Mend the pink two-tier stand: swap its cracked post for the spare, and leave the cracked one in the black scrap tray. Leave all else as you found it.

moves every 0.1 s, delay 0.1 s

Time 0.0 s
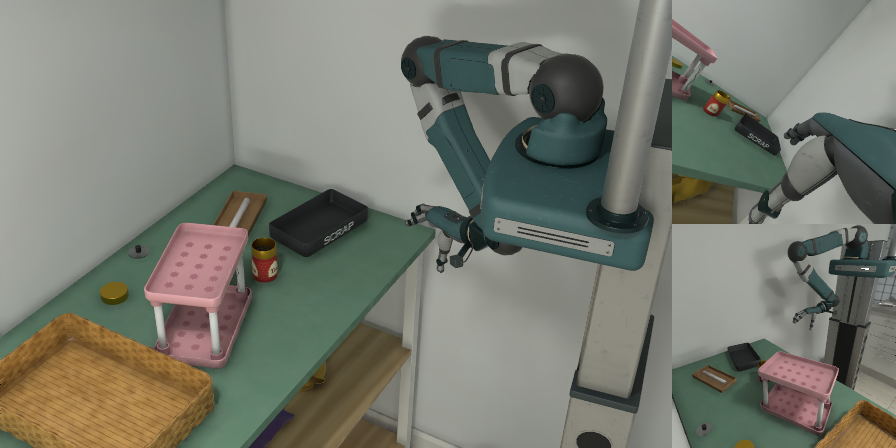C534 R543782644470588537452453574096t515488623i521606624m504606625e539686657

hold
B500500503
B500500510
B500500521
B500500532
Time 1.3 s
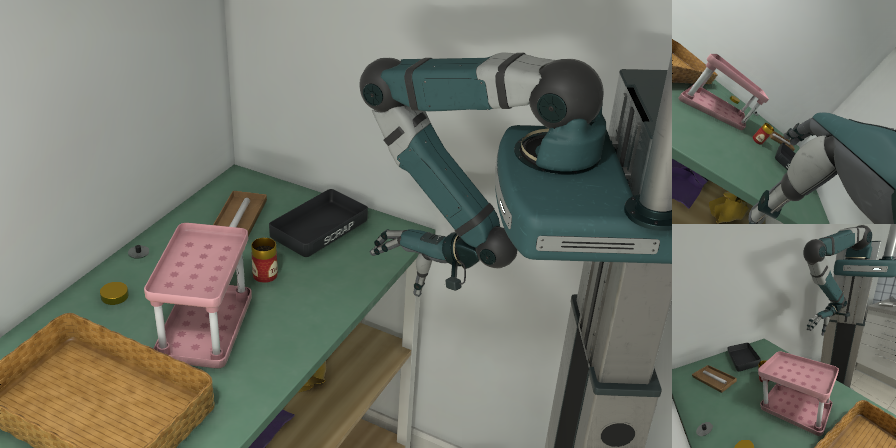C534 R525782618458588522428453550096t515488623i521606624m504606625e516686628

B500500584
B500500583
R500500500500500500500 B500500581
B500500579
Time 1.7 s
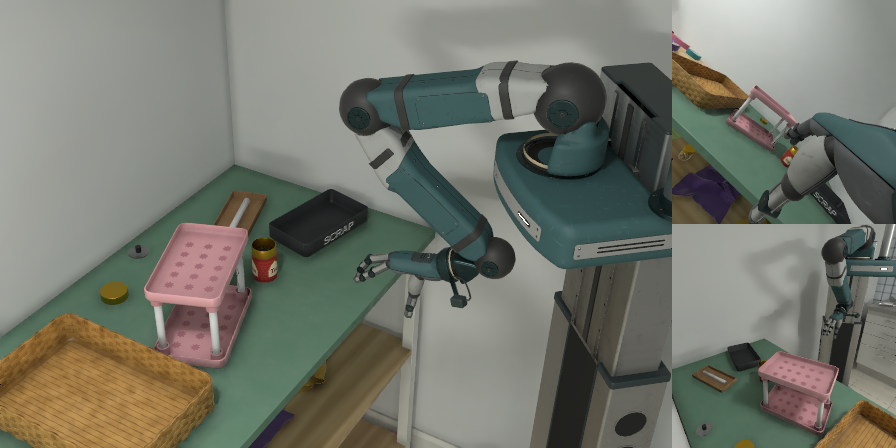C534 R519782598454588512418453532096t515488623i521606624m504606625e508686606

B500500574
B500500569
B500500562
B500500554
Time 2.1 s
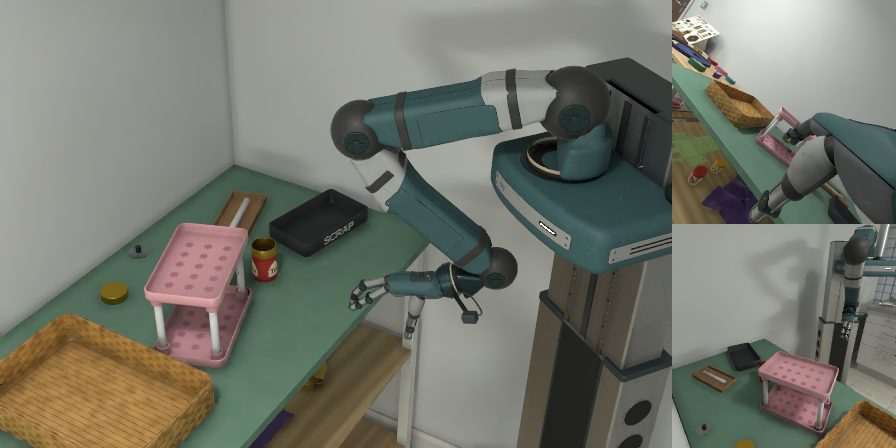C534 R517783581453588502413453514096t515488623i521606624m504606625e506686586

B500500544
B500500535
B500500525
B500500515
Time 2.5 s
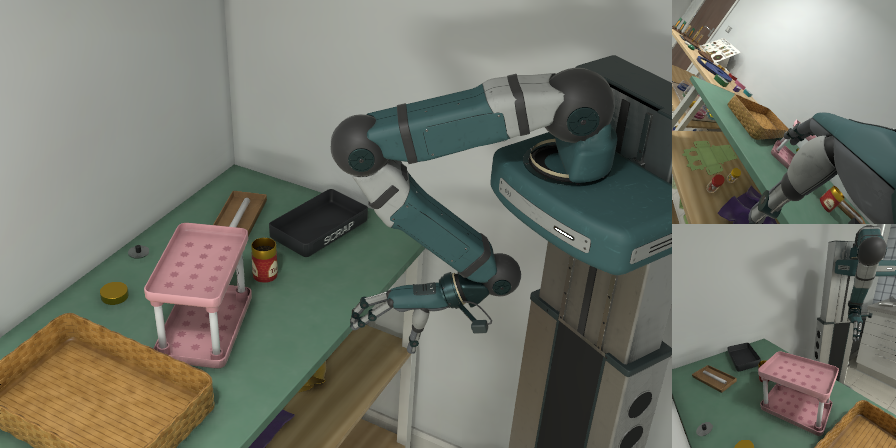C534 R518783571453588497412453504096t515488623i521606624m504606625e506686576

R500500501 B502500503
B508500488
B519499471
R499500500 B530499454
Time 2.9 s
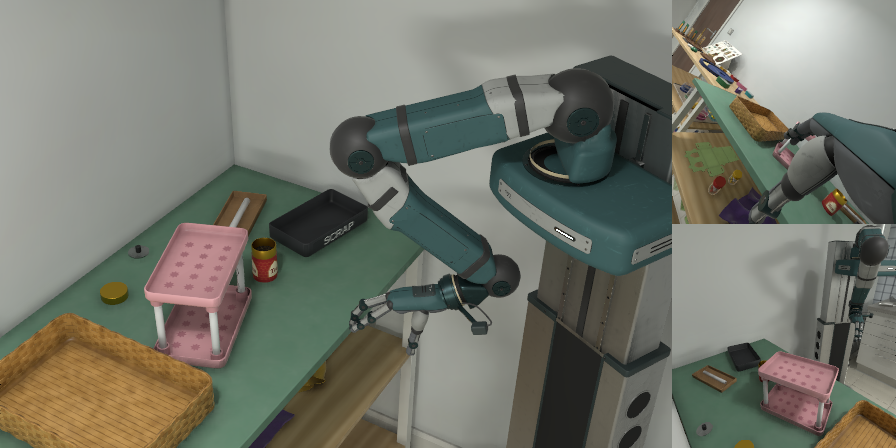C534 R516782573452588499412453507096t515488623i521606624m504606625e503686577

B539498442
R498501500500500500500 B545497433
B549497428
R500500501 B548497430
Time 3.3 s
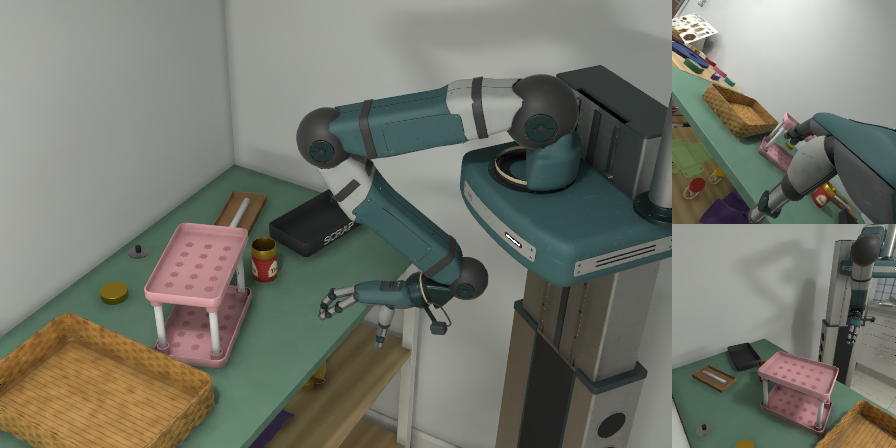C534 R499782581453588508415453523096t515488623i521606624m504606625e487686587

B544497435
B538498444
B529499458
B518499474
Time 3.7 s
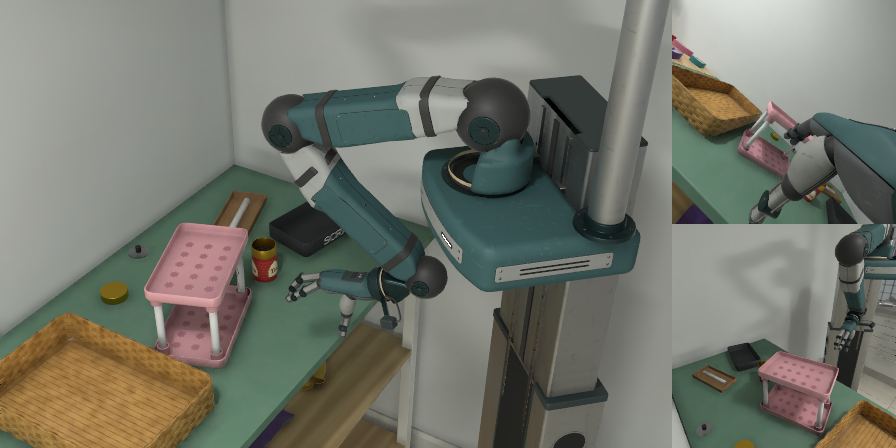C534 R485783590455588515420453537096t515488623i521606624m504606625e475686599

hold
R502499499
hold
R500500500
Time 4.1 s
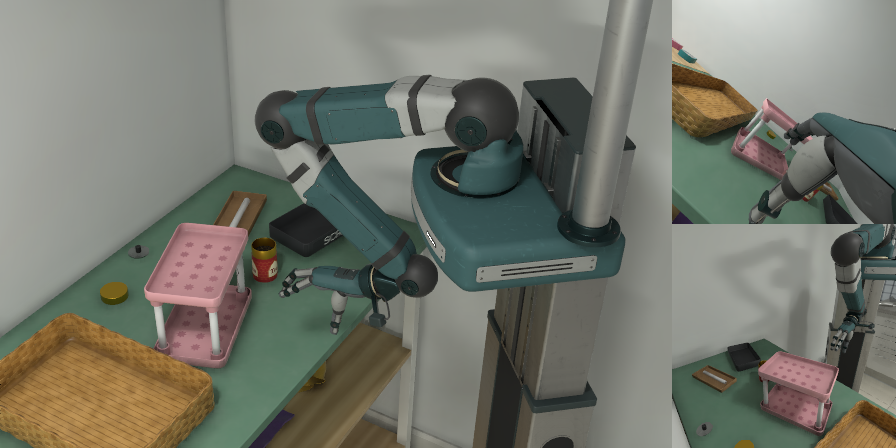C534 R484782591455588516421453538096t515488623i521606624m504606625e474686600

hold
hold
hold
hold
